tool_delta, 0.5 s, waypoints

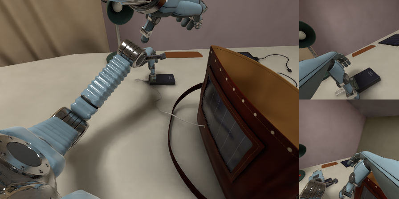R 37 143 399, -22 89 41, 76 -11 64, 104, tips 16 29 127, 25 149 128, 6 150 127, -12 150 122, -28 153 106. L 21 410 635, 30 95 4, -4 5 -100, 108, tips 16 -25 126, 25 -152 127, 6 -152 127, -11 -153 123, -28 -154 104. Camera 495, 0 69 72, 100 0 0

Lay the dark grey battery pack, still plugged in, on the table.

R500499499500500500501t500500500i500500500m500500500r500500500l500500499 L488526436500500500500t500499500i500500500m500500500r500500500l500500500
